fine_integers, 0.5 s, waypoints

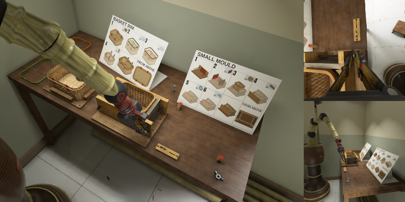R 722 -91 78, 37 -11 -92, -80 -54 -26, 12. Base. Camera 474 -556 869, 34 57 -75, 89 -45 6
72230,-9121,7850,-26144,14649,-5875,1188,0,0,0

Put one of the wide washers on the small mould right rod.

71026,-8809,12654,-26189,14656,-5856,2186,3,-2,1
